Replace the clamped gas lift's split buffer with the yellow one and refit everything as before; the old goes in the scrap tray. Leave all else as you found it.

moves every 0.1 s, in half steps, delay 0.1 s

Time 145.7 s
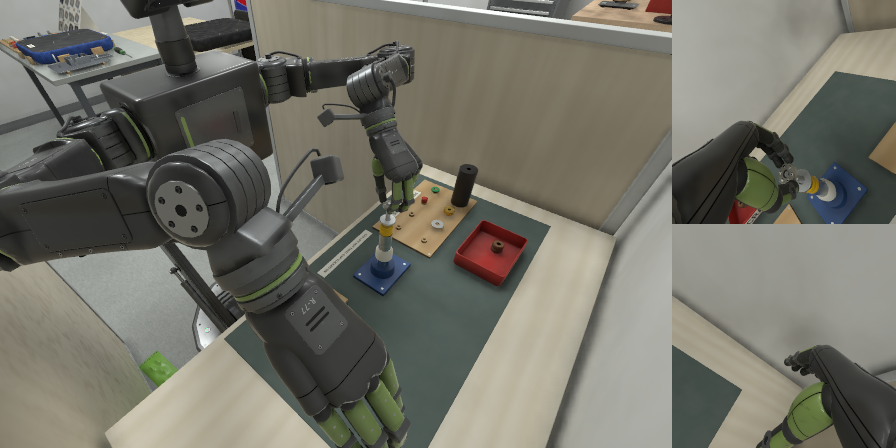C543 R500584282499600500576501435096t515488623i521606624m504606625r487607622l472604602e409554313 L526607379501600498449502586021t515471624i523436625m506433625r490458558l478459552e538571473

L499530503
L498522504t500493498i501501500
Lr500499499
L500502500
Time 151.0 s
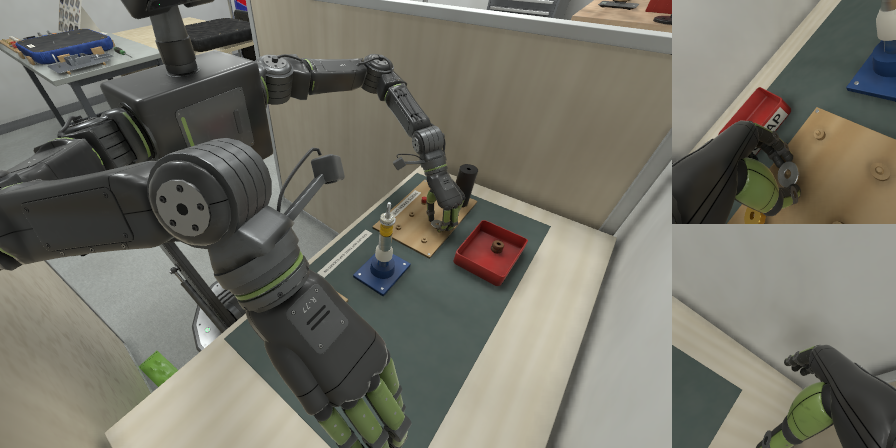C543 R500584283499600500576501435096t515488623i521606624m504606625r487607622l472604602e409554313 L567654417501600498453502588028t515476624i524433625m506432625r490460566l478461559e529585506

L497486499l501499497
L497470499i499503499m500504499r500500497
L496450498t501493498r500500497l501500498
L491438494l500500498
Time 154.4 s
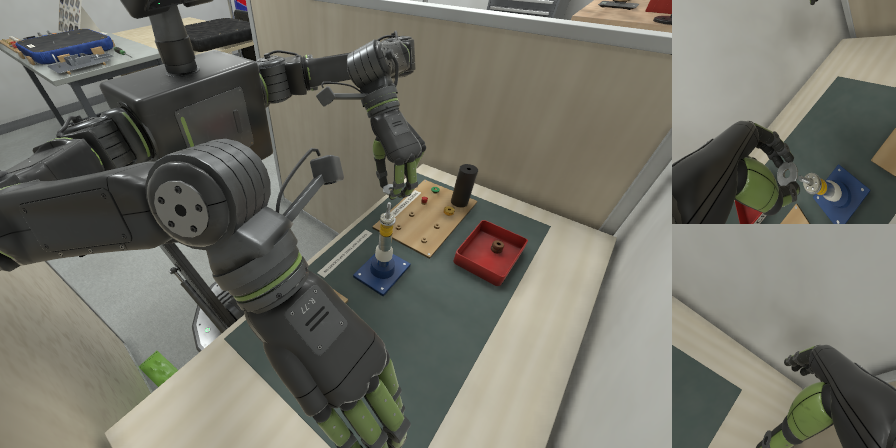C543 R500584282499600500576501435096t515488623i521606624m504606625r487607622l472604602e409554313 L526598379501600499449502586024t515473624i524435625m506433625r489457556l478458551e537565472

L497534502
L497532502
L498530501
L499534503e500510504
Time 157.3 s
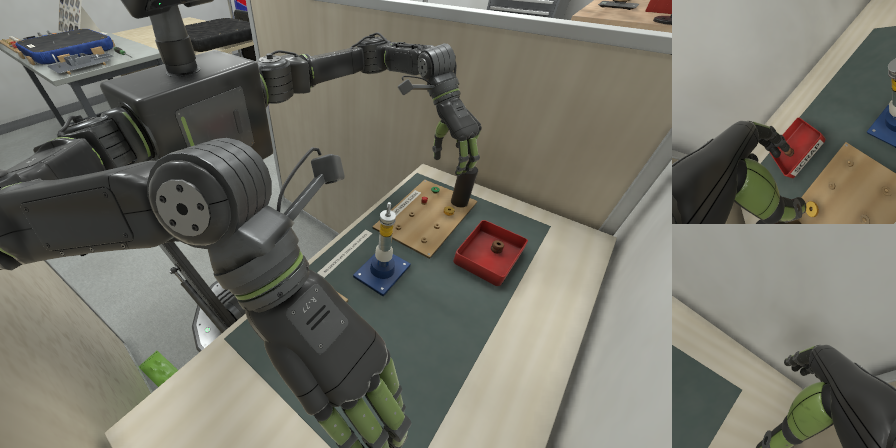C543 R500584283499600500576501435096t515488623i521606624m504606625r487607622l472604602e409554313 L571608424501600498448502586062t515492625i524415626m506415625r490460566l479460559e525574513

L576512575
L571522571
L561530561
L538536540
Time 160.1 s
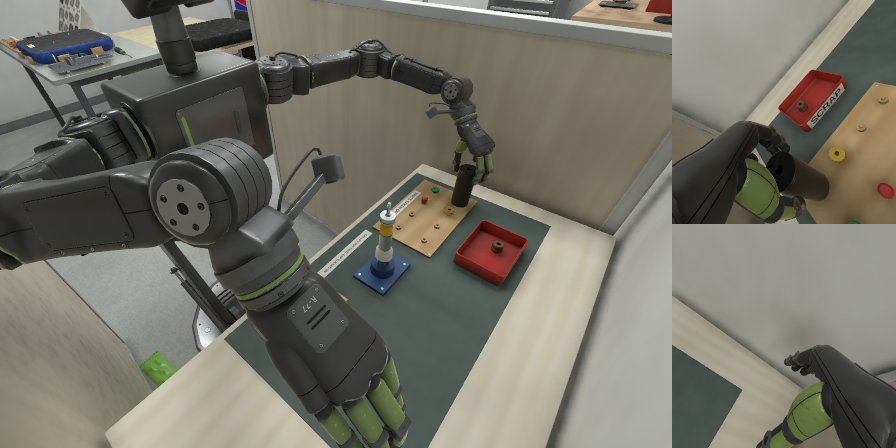C543 R500584283499600500576501435096t515488623i521606624m504606625r487607622l472604602e409554313 L590632443501600498448502586055t515489625i524418626m506418625r490460566l478461560e523578516

Lt500496500i500505500m500505500
Lt500496500i500505500m500505500
Lt500496500i500506500m500505500
Lt500501500i500506500m500500499
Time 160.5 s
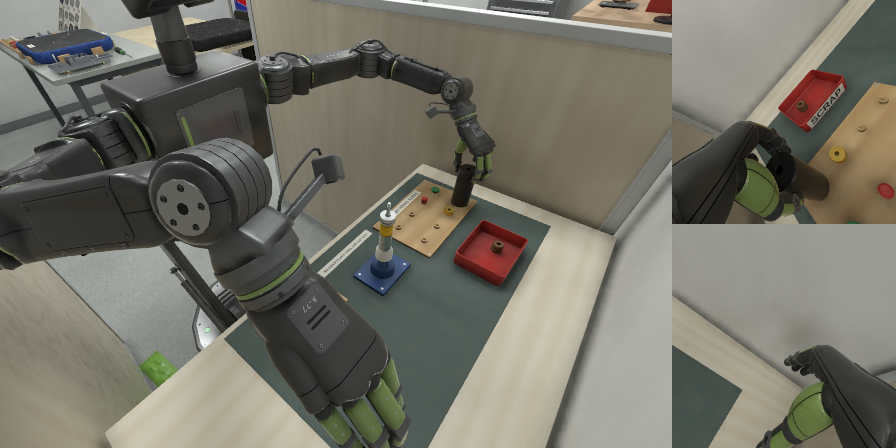C543 R500584283499600500576501435096t515488623i521606624m504606625r487607622l472604602e409554313 L590632442501600498448502586045t515485625i524424626m506424626r490460566l478461560e523578516

Lt500497499i499502499m500502499
Lt500488498i499504499m500506498r500499498l501500498
Lt501479496i499507498m500510498r500500497
Lt502478496i499510498m500511497l501499497
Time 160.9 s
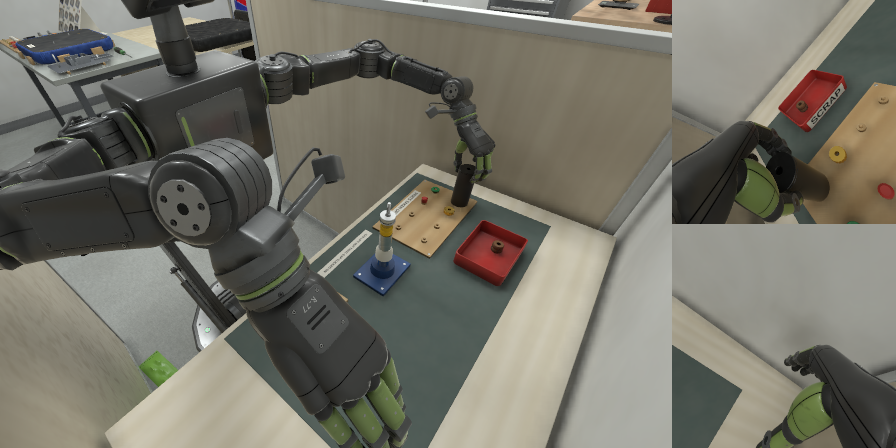C543 R500584283499600500576501435096t515488623i521606624m504606625r487607622l472604602e409554313 L590632442501600498448502586044t515484624i524425625m506424625r490460565l479461559e523578516

Lt502478496i499511498m499512497r500500497
Li499511498r500500497l501499497
Lr500500497
Lr500500497l500500498
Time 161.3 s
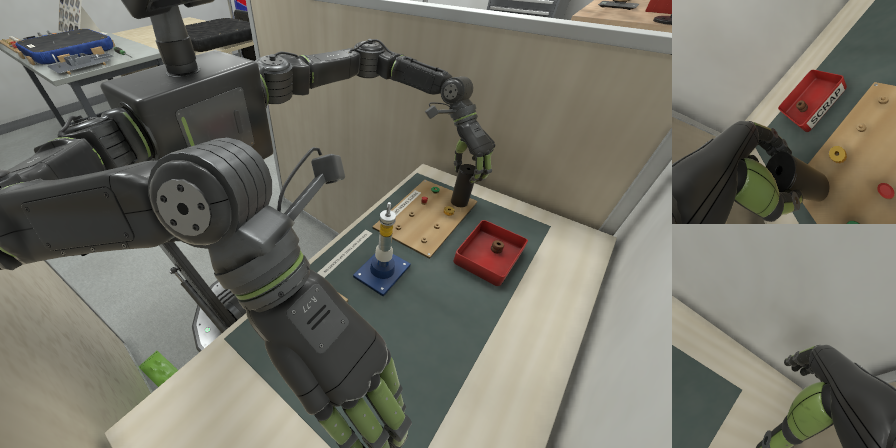C543 R500584283499600500576501435096t515488623i521606624m504606625r487607622l472604602e409554313 L590632443501600498448502586042t516483624i524426625m506425625r490460561l479460555e523578516

Lr500500497l500500498
L497494499
L497484499t501478495r500499497l500499498
L497468499
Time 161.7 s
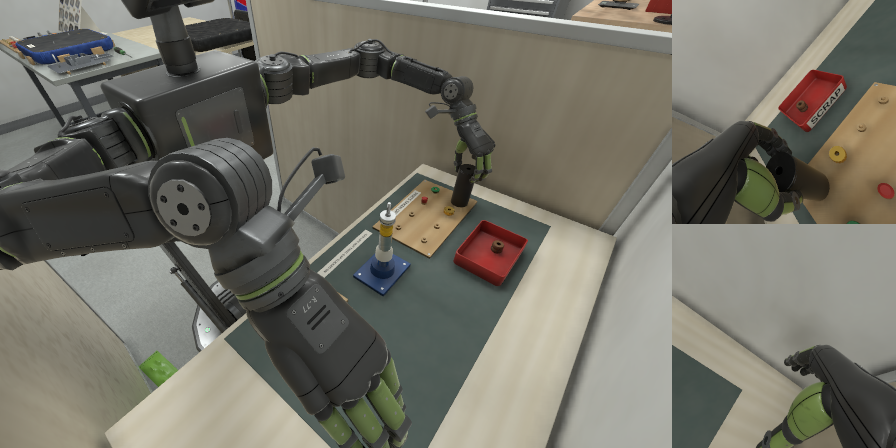C543 R500584283499600500576501435096t515488623i521606624m504606625r487607622l472604602e409554313 L590632443501600498448502586042t516483624i524426625m506425625r490460559l479460553e523578516

L495448496
L486432490r500499499l500499499
L468428468
L449434450
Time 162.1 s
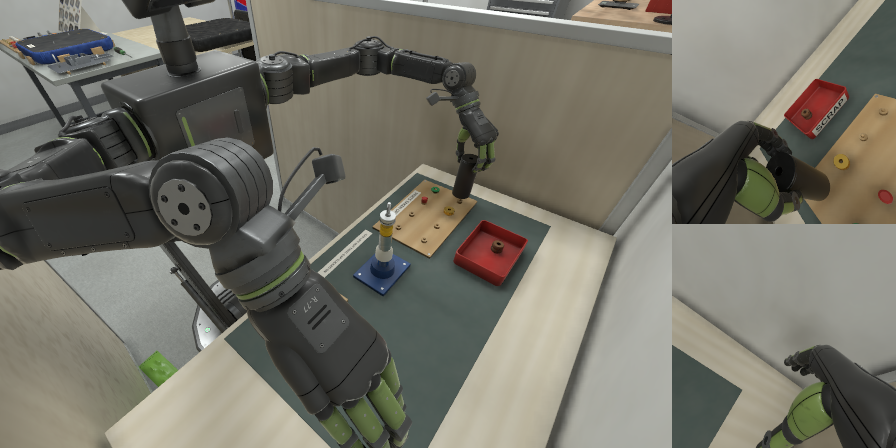C543 R500584283499600500576501435096t515488623i521606624m504606625r487607622l472604602e409554313 L587619440501600498448502586042t515483624i524426625m506425625r490459557l478458552e523576516

L438438440r500499499l500500499
L436438441
L436438441
L435438440
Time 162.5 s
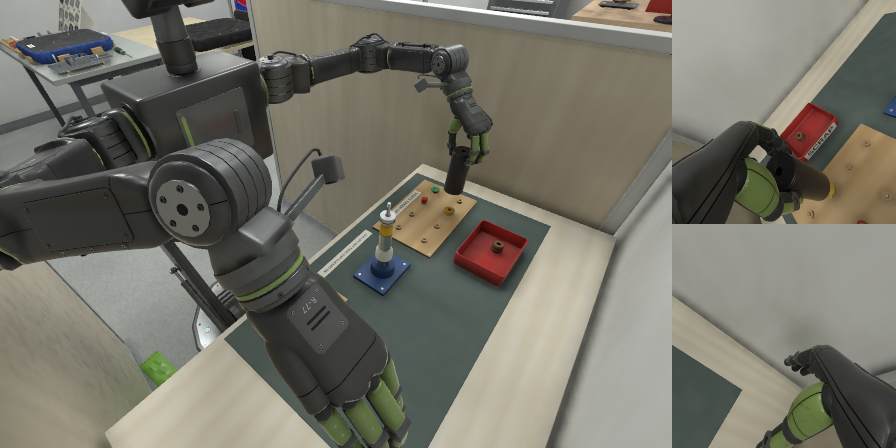C543 R500584283499600500576501435096t515488623i521606624m504606625r487607622l472604602e409554313 L574607427501600498448502586042t515483624i524426625m506425625r490458556l478458551e525574513

L435436440
L435438440e519478464
L435438440
L435438440
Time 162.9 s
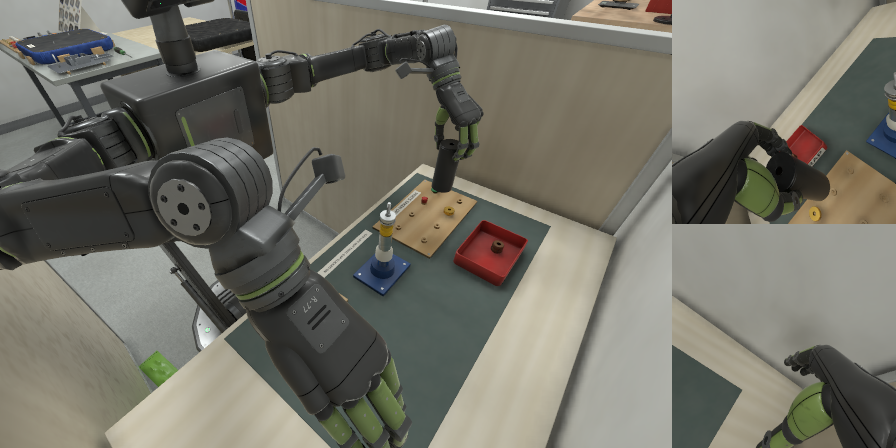C543 R500584283499600500576501435096t515488623i521606624m504606625r487607622l472604602e409554313 L561595414501600498448502586042t515483624i524426625m506425625r490458556l478458551e529570506

L435440440
L435438440t500478496m500512497r499499500
L434438442
L434440442e512460438
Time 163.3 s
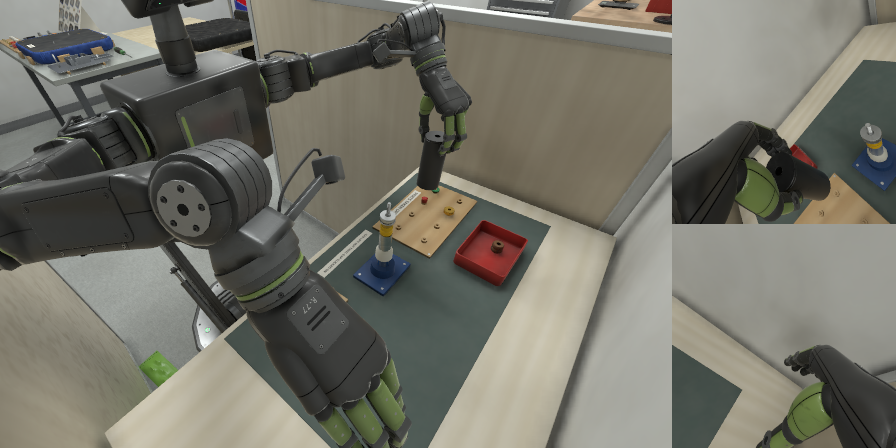C543 R500584282499600500576501435096t515488623i521606624m504606625r487607622l472604602e409554313 L548582401501600498448502585042t515483624i524426625m506425625r490457556l478458551e534564493

L432444439e508454431
L433452436
L433468436
L435484440
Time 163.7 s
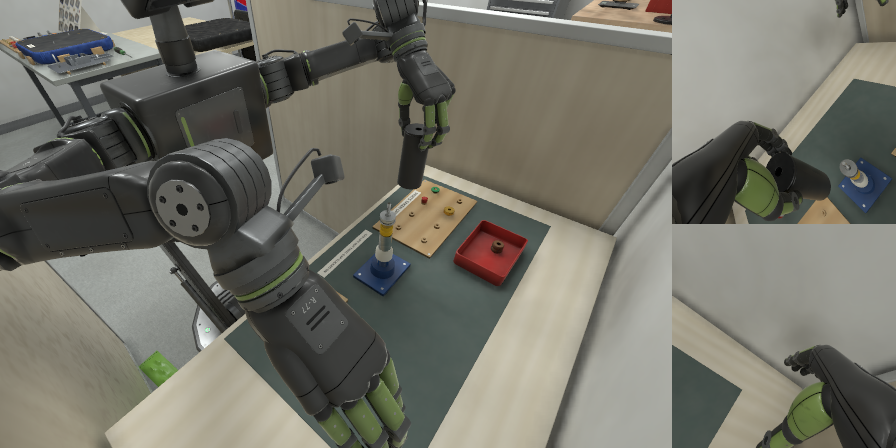C543 R500584282499600500576501435096t515488623i521606624m504606625r487607622l472604602e409554313 L534573387502600498448502585042t514483624i524427625m506425625r489457556l478458551e535555478

L446496454
L463500469
L481500486
hold
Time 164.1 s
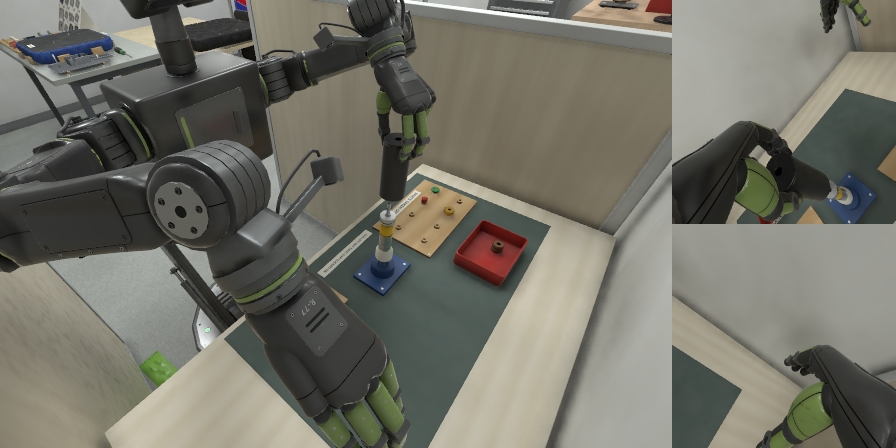C543 R500584282499600500576501435096t515488623i521606624m504606625r487607622l472604602e409554313 L526573379502600498448502585042t514483624i524427625m506425625r489457556l478458551e535553470

hold
hold
hold
hold
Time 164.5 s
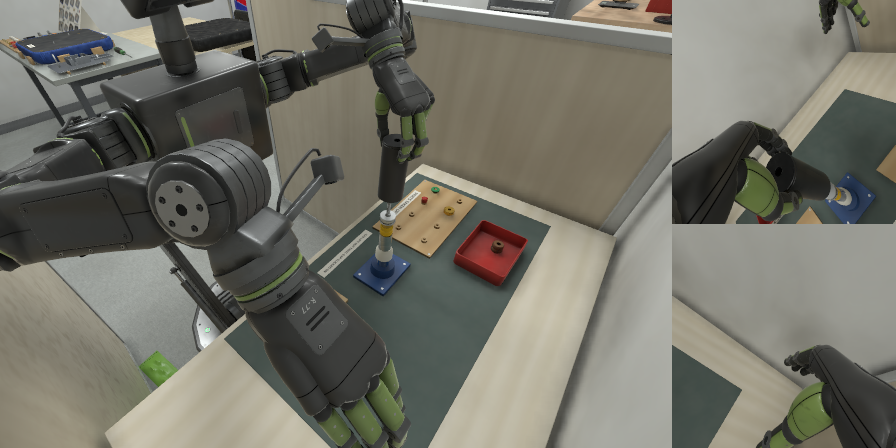C543 R500584282499600500576501435096t515488623i521606624m504606625r487607622l472604602e409554313 L526574379502600498448502585042t514483624i524427625m506425625r489457556l478458551e535553469

hold
L498496504
hold
L499496503t502478495m500512496
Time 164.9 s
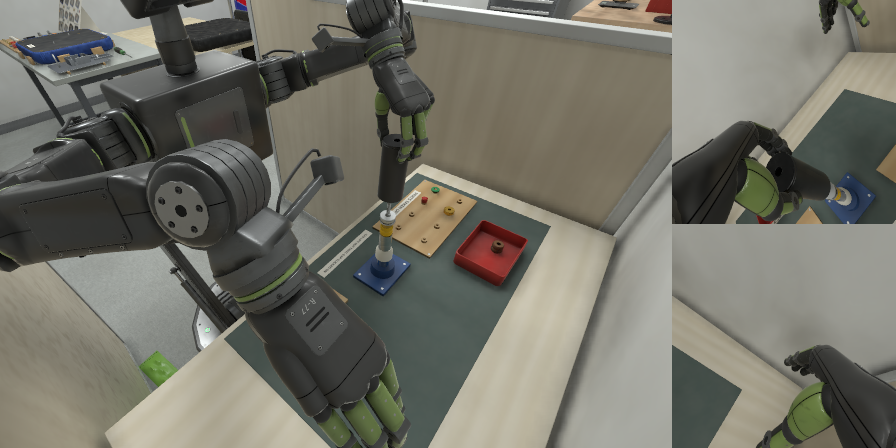C543 R500584282499600500576501435096t515488623i521606624m504606625r487607622l472604602e409554313 L526574379501600498448502586042t514483624i524427625m506425625r489457556l478458551e535553469

hold
hold
L496516500502500499500
L494540499506500498500
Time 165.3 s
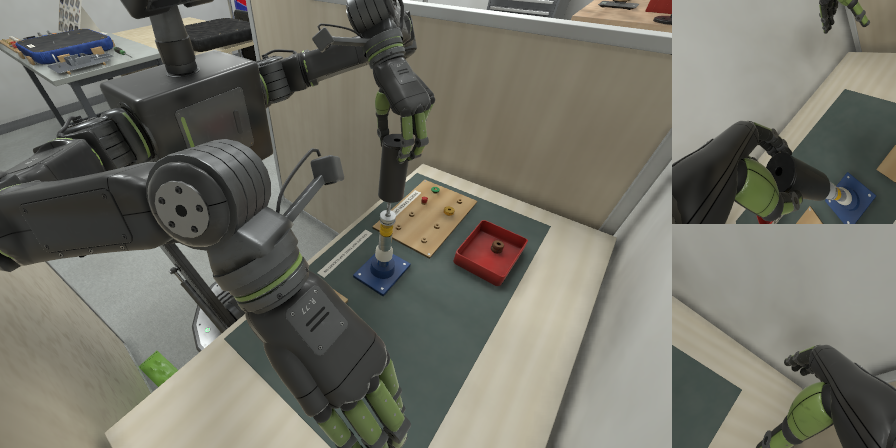C543 R500584282499600500576501435096t515488623i521606624m504606625r487607622l472604602e409554313 L526574379502600498448502585042t515483624i524427625m506425625r489457556l478458551e535553469

L496560500e506520501
L498570501e506526510
L499576503
L498578504
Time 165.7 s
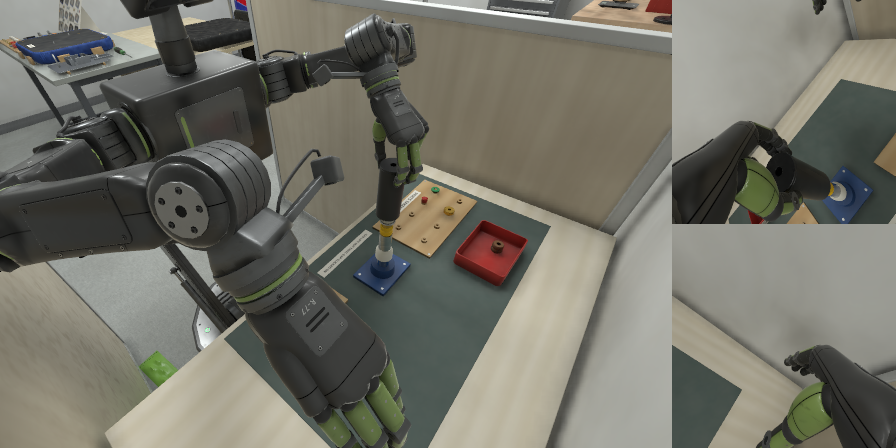C543 R500584282499600500576501435096t515488623i521606624m504606625r487607622l472604602e409554313 L526590379502600501448500585042t515483624i524427625m506425625r489457556l478458551e536559470

L497570502
L498560501
L498544501
L497532502
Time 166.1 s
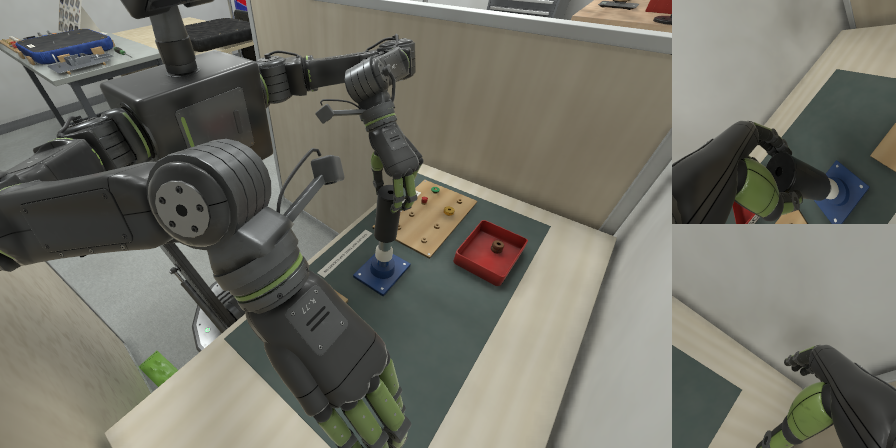C543 R500584282499600500576501435096t515488623i521606624m504606625r487607622l472604602e409554313 L526604379502600501448500586042t515483624i524427625m506425625r489457556l478458551e537567472

L498526501
L498526501
L499530503
L499532503
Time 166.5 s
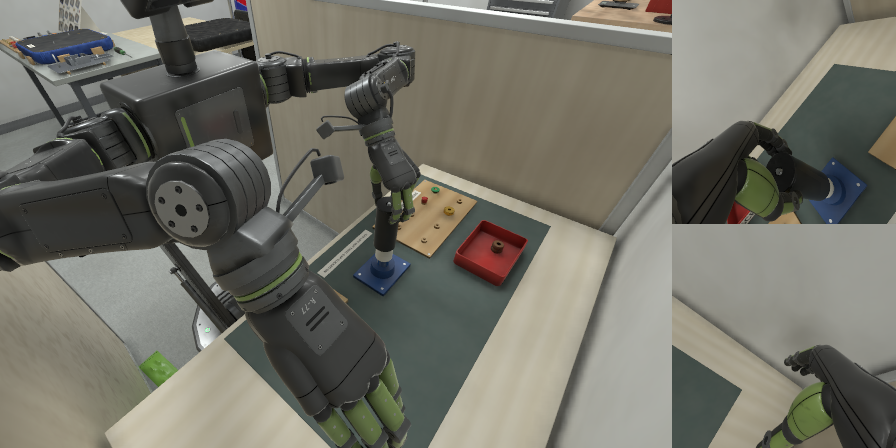C543 R500584282499600500576501435096t515488623i521606624m504606625r487607622l472604602e409554313 L526611379502600501448500585042t515483624i524427625m506425625r489457556l478458551e538570472

L497526502e501510502
L497516502e500502500
L498506501
Lt503478495i498510498
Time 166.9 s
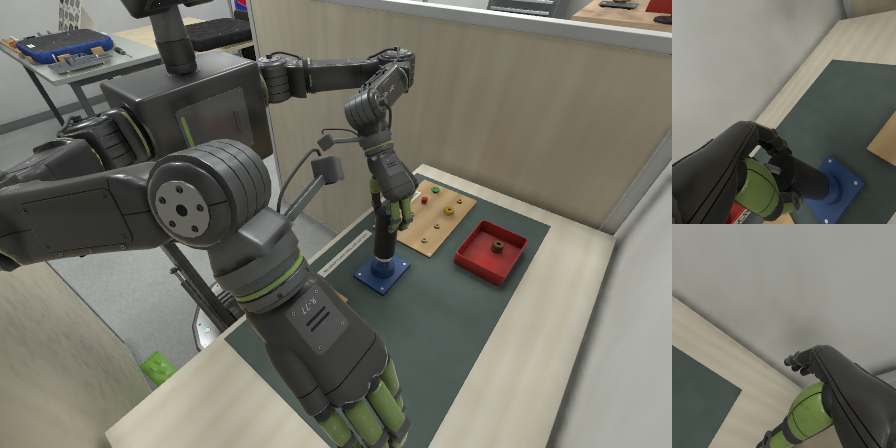C543 R500584282499600500576501435096t515488623i521606624m504606625r487607622l472604602e409554313 L526616379502600501448501585042t515483624i524427625m506425625r489457556l478458551e538572472

hold
hold
hold
hold
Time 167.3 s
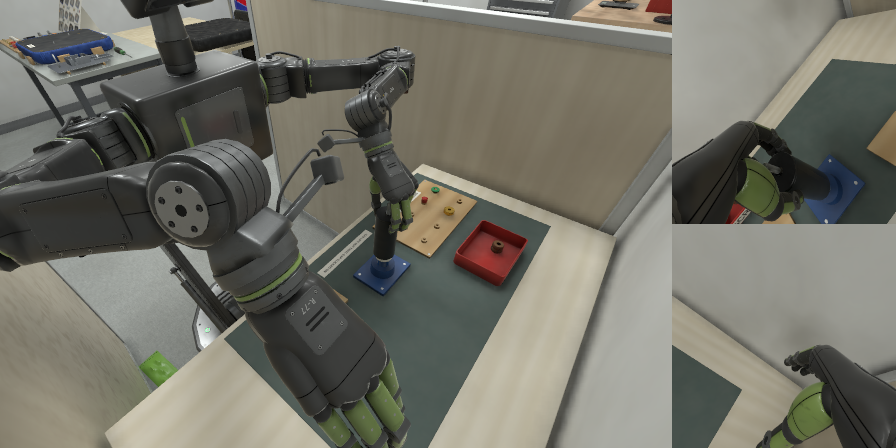C543 R500584282499600500576501435096t515488623i521606624m504606625r487607622l472604602e409554313 L526616379502600501448500585043t516484624i524426625m506425625r489457556l478458551e538572472

Lt500483497i499508499m500509498
Lt500494499i500503499m500503499
Lt500501500i500499500m500499500
L498490501t500503500i500497500m500497500
L498470501t500505500i500495500m500495500
L500448504t499495500i500501500m500501500r501503510l501503509
L511440521t500485498i500507499m500507498r501503508l501502507
L524446541500502500500t500477496i499512499m500512498r500501504l501501504
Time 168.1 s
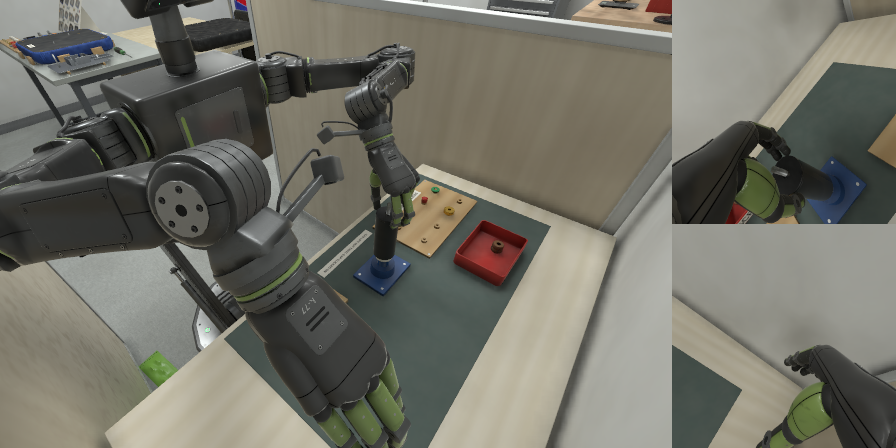C543 R500584282499600500576501435096t515488623i521606624m504606625r487607622l472604602e409554313 L526609380502600501448501586047t516485625i524423625m506422625r490459561l478460555e538568474

L538482563t499496500i500504500m500504500r500500503l500500503
L551520579t500499501i500501501m500501501l500500502
L556542587498500501500t499508502i501497501r500500502l500500502
L555544586m500499501r500500501e472524601
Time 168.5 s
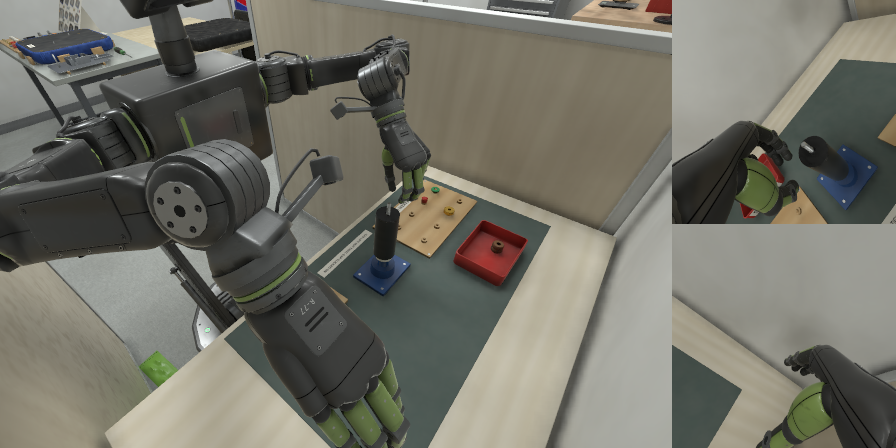C543 R500584282499600500576501435096t515488623i521606624m504606625r487607622l472604602e409554313 L533606391502600501449501586028t515473624i523430625m506429625r490460565l478461559e536569486

L555542586500502500500e466516595
L554542584500502500500e461512587
L554542584
L554542584
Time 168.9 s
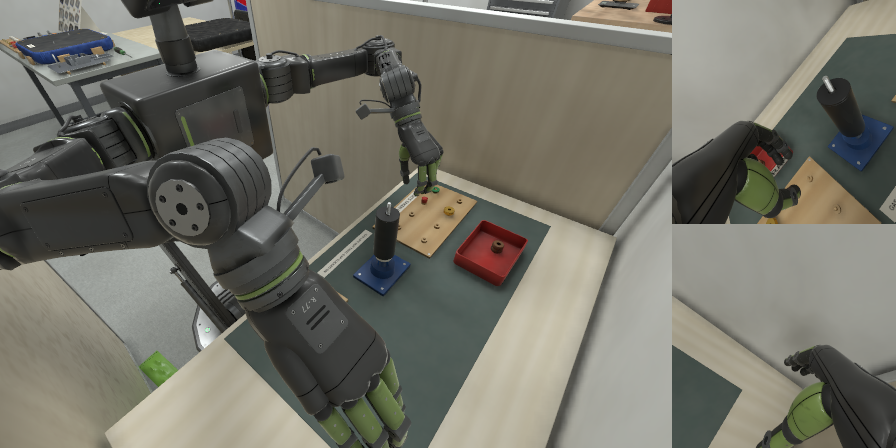C543 R500584283499600500576501435096t515488623i521606624m504606625r487607622l472604602e409554313 L545616410502600500450501586033t515477624i524429626m506428625r490460566l478461559e529574507

L555540586500502500500
L555540586
L555542586
L554542584
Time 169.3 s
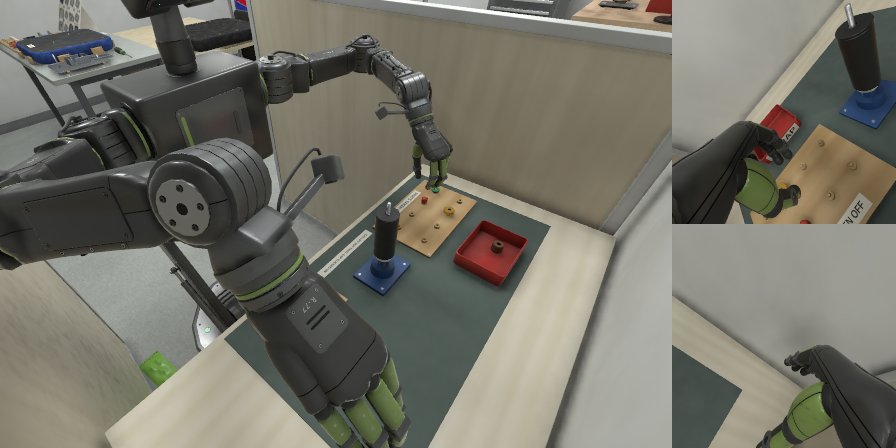C543 R500584283499600500576501435096t515488623i521606624m504606625r487607622l472604602e409554313 L559626431501600499451501587033t515477624i524429626m506428625r490460566l478461559e518576523

L554542584498500501500
L553542582
L549548576499502498500
L539554565
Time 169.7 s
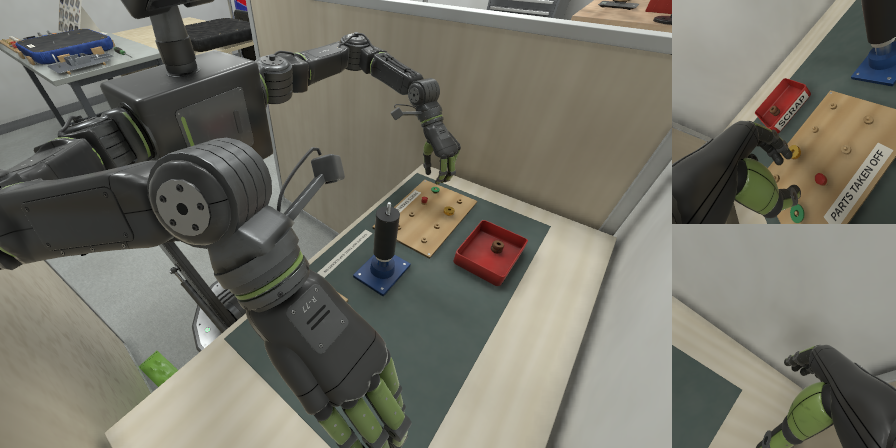C543 R500584283499600500576501435096t515488623i521606624m504606625r487607622l472604602e409554313 L570636449500600498451502587033t515477624i524429626m506428625r490460566l478461559e513576529

L524552541
L509542518
L500524504
hold
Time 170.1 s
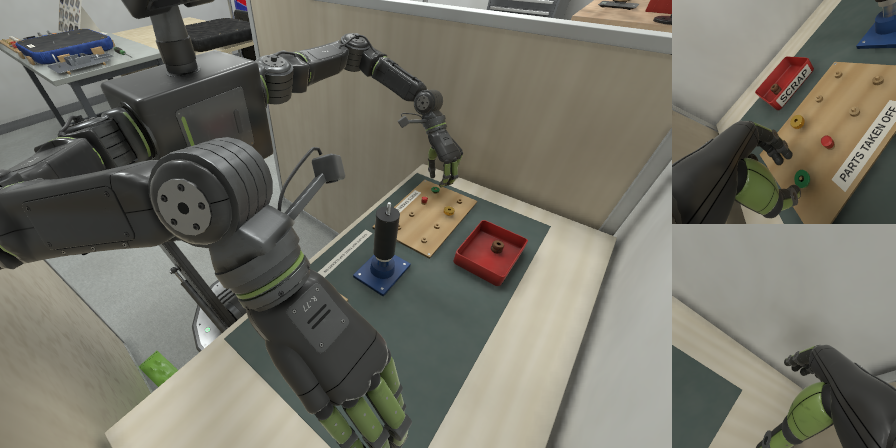C543 R500584283499600500576501435096t515488623i521606624m504606625r487607622l472604602e409554313 L575647456501600498452502587034t515477624i524429626m506428625r490460566l478461559e513576528

hold
hold
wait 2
L497496495
hold
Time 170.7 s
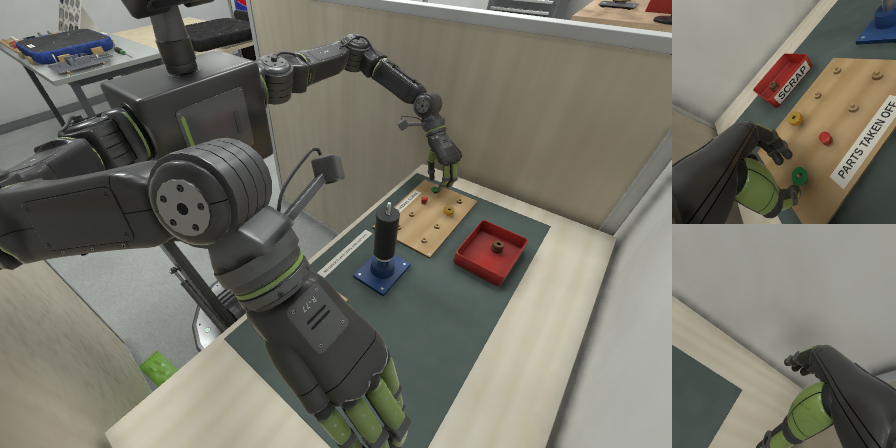C543 R500584283499600500576501435096t515488623i521606624m504606625r487607622l472604602e409554313 L575647456501600498451502587034t515477624i524429626m506428625r490460566l478461559e513576528

hold
hold
L494514499
L494530499
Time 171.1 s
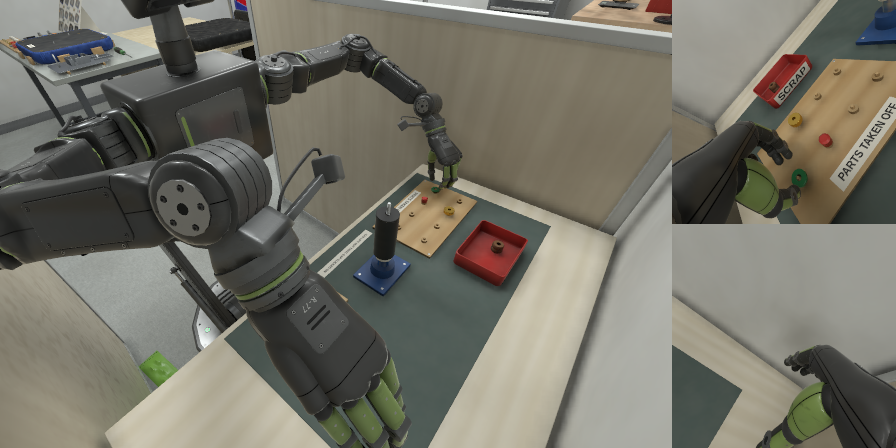C543 R500584283499600500576501435096t515488623i521606624m504606625r487607622l472604602e409554313 L575647456501600498452502587034t515477624i524429626m506428625r490460566l478461559e513576528

L494532499
L496520500t500494500i500506500m500506500
L496510500t500498500i500502500m500501500
L497502499t501494499i499503499m500503499r500500499
